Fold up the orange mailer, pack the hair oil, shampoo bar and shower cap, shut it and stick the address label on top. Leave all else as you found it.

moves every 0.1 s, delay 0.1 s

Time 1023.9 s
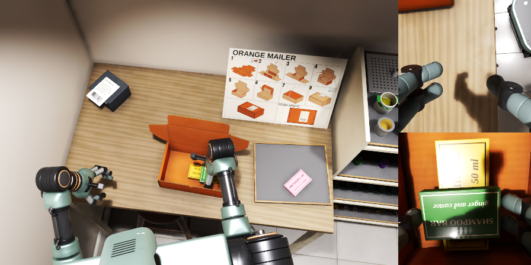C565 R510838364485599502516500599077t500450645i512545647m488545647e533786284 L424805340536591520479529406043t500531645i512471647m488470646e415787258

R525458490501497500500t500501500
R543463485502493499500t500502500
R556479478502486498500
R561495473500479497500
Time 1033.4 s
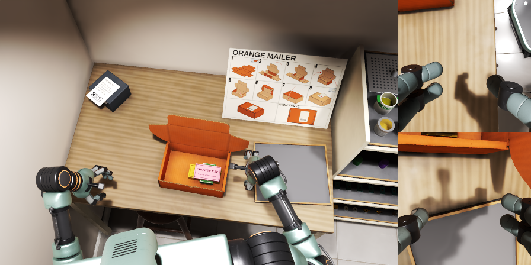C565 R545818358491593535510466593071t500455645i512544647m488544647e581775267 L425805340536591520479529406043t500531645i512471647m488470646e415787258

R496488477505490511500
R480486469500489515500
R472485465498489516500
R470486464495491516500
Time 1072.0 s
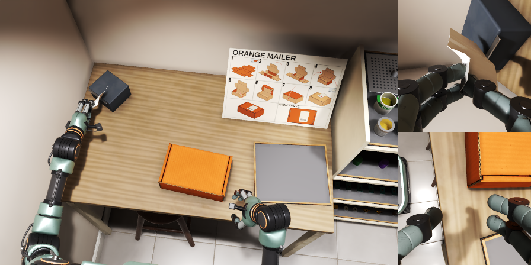C565 R533812324466588533521472594044t500469646i512530646m488530647e550810242 L401811419510540591495591460000t500505644i512494646m488493646e384798287

R500494499e499495501 L500493498e501495501
R500486499e499487501 L500486498e501487501
R500478499e500480502 L500478499e501481501
R500475499e501479503 L501474499e501478502
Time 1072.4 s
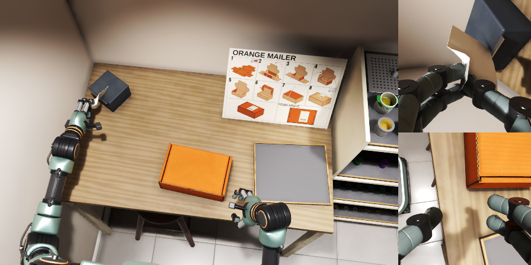C565 R533810325466588534521472594044t500469646i512530646m488530647e550808243 L401808418510540591495592460000t500505644i512494646m488493646e384796287

R501474499e501478504 L501472499i500507498m500507497e500478502
R501477499e501479503 L500476499e500479501
R500481499e499479499 L500481499e502480500
R500490498e498485496 L500490499e503486500
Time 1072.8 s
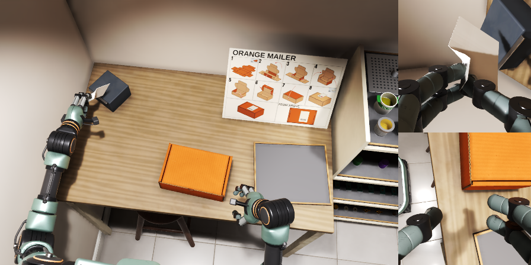C565 R533799325466588534521472594044t500469646i512530646m488530647e551798244 L401798419510540591495592460000t500505645i512494647m488494646e384786287

hold
hold
hold
hold
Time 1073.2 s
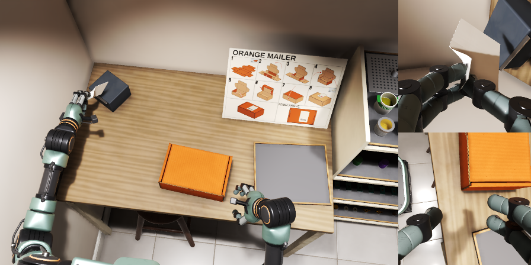C565 R533797324466588533521472594044t500469646i512530646m488530647e550795242 L401796418510540591495592460000t500505645i512495647m488494646e384783287

L516498491495504513500
L533498483490509526500
L542498479488513531500t500493497i500507497m500507497
L545498478486514532500t500492496i500508496m500508496
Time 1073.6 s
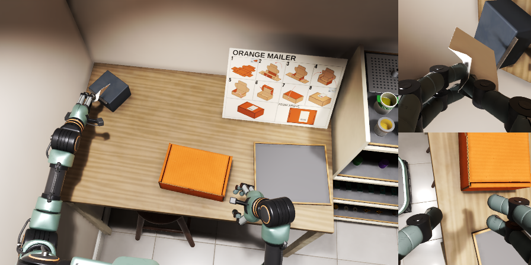C565 R532797324466588534521472594044t500469646i512530646m488530647e550795242 L408796415508549587475586454000t500505645i512495647m488494646e390785288

L546499477485515532500t500490496i500509496m500509496
L545499478484516529500
L542500480484515525500
L536499482485513520500t500490495i500510495m500510495
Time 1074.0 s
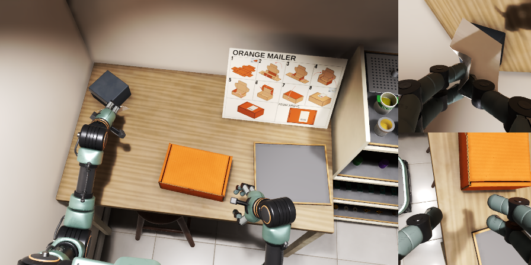C565 R533797324466588534521472594044t500469646i512530646m488530647e550795242 L427797406499568573432553450000t500504645i512495647m488494646e414789291

L522499488491508512500
Lt500494498i500507497m500507497
L499500499499500501500
hold
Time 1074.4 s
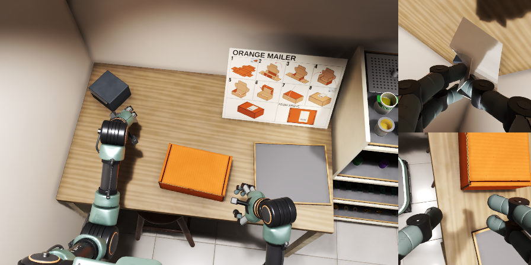C565 R533797324466588534521472594044t500469646i512530646m488530647e550795242 L437797401493577564417532453000t500504645i512495647m488494646e429788293

Lt500494497
hold
B498494499
B495484498
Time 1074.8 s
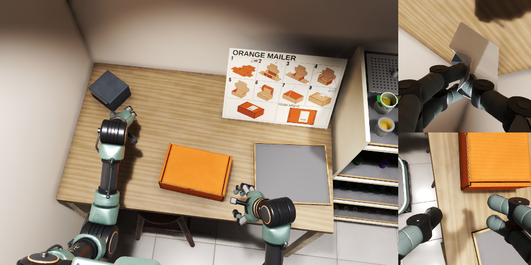C565 R533797324466588534521472594044t500469646i512530646m488530647e550795242 L437797401493577563417531453000t500504645i512495647m488494646e429788294

B491472497
B487461496
B483452495
B481444494
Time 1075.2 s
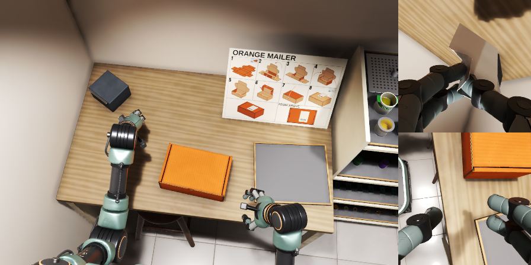C565 R542797319467588534521472594044t500469646i512530646m488530647e561795236 L447797396494577563417531454000t500504645i512495647m488494646e440788289

B480441494
B479438494
B479439493
B480440493
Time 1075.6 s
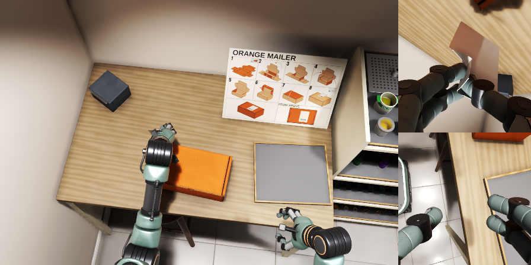C565 R568797304467588534523472593044t500469646i512530646m488530647e584795222 L474797383494577564416531455000t500504645i512495647m488494646e464788276

B482446494
B483451495
B486460496
L496500500500500499500 B490470497
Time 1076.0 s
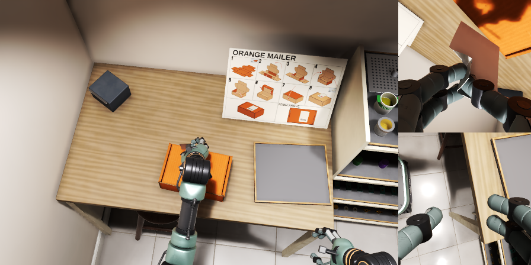C565 R593797290467588535525472593044t500469646i512530646m488530647e606795208 L500797371495577564415531457000t500504645i512495647m488494646e487788264

B494481498
B498492499
hold
hold
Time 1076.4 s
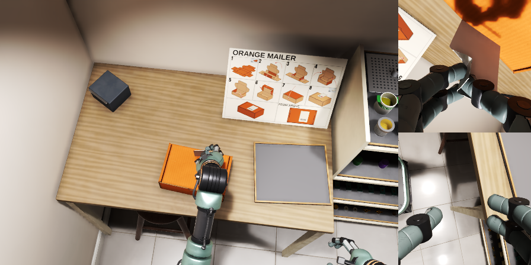C565 R601797285468588535526472593044t500469646i512530646m488530647e613795202 L509797366496577564415531457000t500504645i512495647m488494646e495788260

hold
hold
hold
hold
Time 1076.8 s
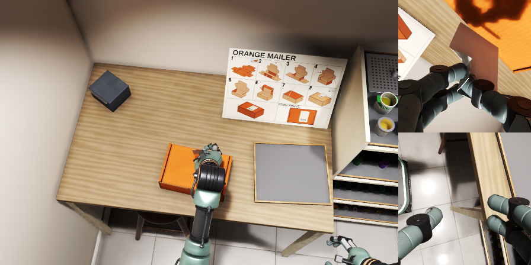C565 R600797285468588535525472593044t500469646i512530646m488530647e614795202 L508797367496577564415532457000t500504645i512495647m488494646e495788260

hold
hold
hold
L497505502500507500500i500508496
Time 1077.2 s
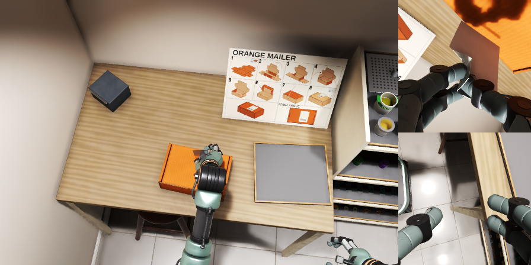C565 R601797285468588535525472593044t500469646i512530646m488530647e614795202 L509797366496577564415531457000t500504645i512495647m488494646e495788260

L494510505500515500500
L491513506500517500500i500509496m500508497
L491512506501516500500i500508496
L494511500501510499500m500507497
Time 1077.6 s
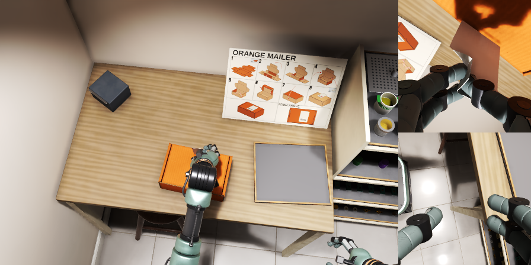C565 R601797285468588535526472593044t500469646i512530646m488530647e614795202 L507801368507577563409531472000t500504645i512495647m488494646e486788261

L496509493500504499500
L497508487499501500500
L498507486i500507497
L497507486499500501500
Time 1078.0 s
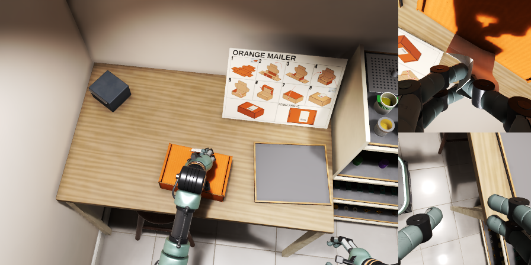C565 R601797285468588535525472593044t500469646i512530646m488530647e614795202 L505805367513577562407532480000t500504645i512495646m488494646e480789258

L496507486498500502500
L497509487497500502500
L498510488496500502500
L498510488495500502500
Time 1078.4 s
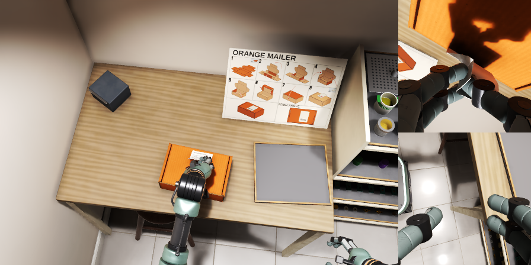C565 R600797285468588535525472593044t500469646i512530646m488530647e614795202 L504809361511579560406529480000t500504645i512495646m488494646e479791254

L498509489496500502500
L498505493
L499501497499500501500
hold
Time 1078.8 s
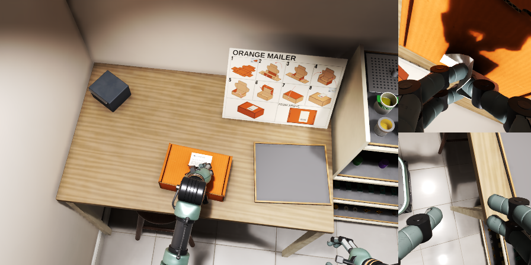C565 R601797285468588535526472593044t500469646i512530646m488530647e614795202 L503813357509582556406526478000t500504645i512495646m488494646e479792251

hold
L499504497495500502500
L499510494490500505500
L499513494488500506500
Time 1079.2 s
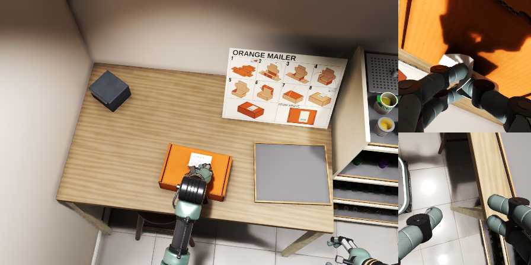C565 R601797285468588535525472593044t500469646i512530646m488530647e614795202 L503814356508584553405523477000t500504645i512495646m488494646e480792253

L499512495488500506500
L500507496493500504500
L500501497497500502500
hold
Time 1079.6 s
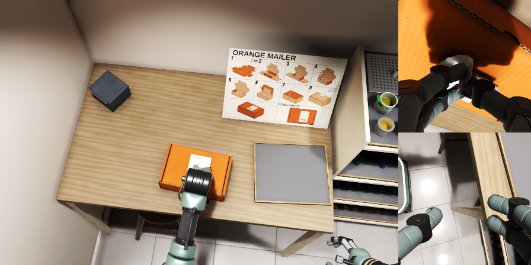C565 R601797285468588535526472593044t500469646i512530646m488530647e614795202 L502819355501592540404512475000t500504645i512495646m488495646e484790257

hold
hold
hold
L499499500500498500500t500497499i500504499m500503499
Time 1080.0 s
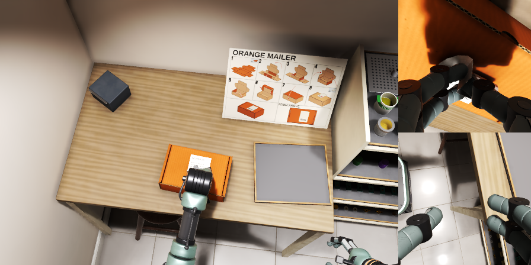C565 R601797285468588535525472593044t500469646i512530646m488530647e614795202 L502819354501592539404511475000t500504645i512495646m488495646e485790257

L499499500499496500500t500499500i500500501m500501500
L499499500497491501500t500502500i500498500m500499500
L499499501495487501500t500503500i500497500m500497500
L500500503494484501500t500504499i500496499m500496499
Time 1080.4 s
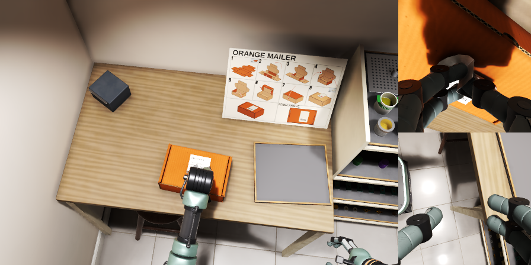C565 R601797285468588535526472593044t500469646i512530646m488530647e614795202 L502820354498593537406510468000t500505645i512494647m488494647e486789259

L500501504494483501500t500510500i500492500m500492500
L500502504494483500500t500520500i500485500m500484500
L499502504494483500500t500530499i500478500m500478500
L498503504493482501500t500538497i500474500m500474500
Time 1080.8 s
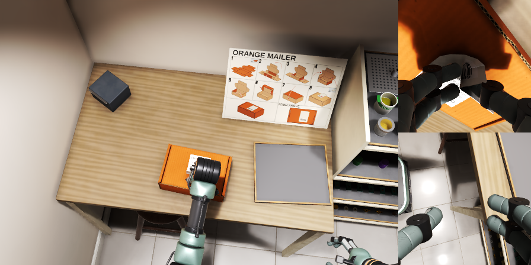C565 R601797285468588535526472593044t500469646i512530646m488530647e614795202 L502821356489596527416506445012t500515645i512486647m488485646e491786265

L498504504493483501500t500541495i500473500m500473501
L498505505494483501500t500532495i500481500m500482500
L498506505495485501500t500521497
L498506504495487500500t500509499
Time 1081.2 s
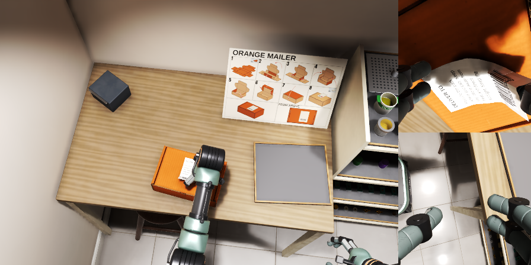C565 R601797285468588535526472593044t500469646i512530646m488530647e614795202 L501822358483598513434498425086t500559641i512456647m488455647e494780274

L498505503496490500500t500501501
L498505500498494500500t500495503
L497505498t500491504i500498500
L496505497t500489504
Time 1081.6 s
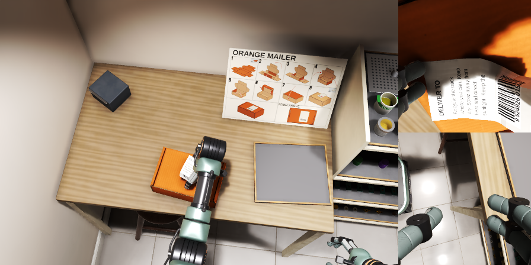C565 R601797285468588535526472593044t500469646i512530646m488530647e614795202 L501824359481598505445493416096t500566641i512454646m488452646e495775279

L496504496t500492503i500500501m500501500
L495504496t500488502i500505501m500505500
L495504496t500484501i500513500m500511500
L495504495t500482500i500516500m500512500
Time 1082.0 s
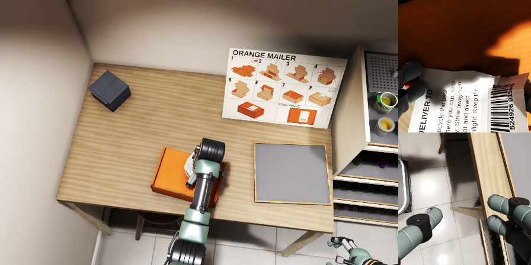C565 R601797285468588535526472593044t500469646i512530646m488530647e614795202 L500824359482598506446495416085t500554645i512451646m488453646e494776278

L495503494t500490500i500514500m500507500
L496503494i500511500m500505500
L496502495t500496499i500511500m500507499
L496502495t500497499i500509500m500505499
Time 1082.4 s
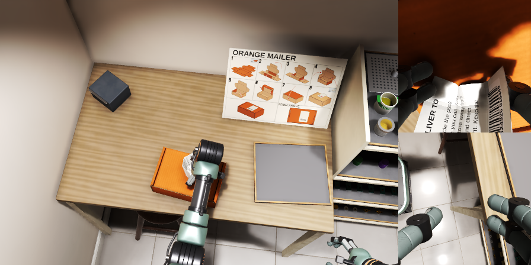C565 R601797285468588535526472593044t500469646i512530646m488530647e614795202 L499824358481598506446495416059t500539646i512462646m488464646e493777277

L497502495m500504500
L497501495500501500500t500499500i500505500
L497501495
L497501496t500500501i500503501
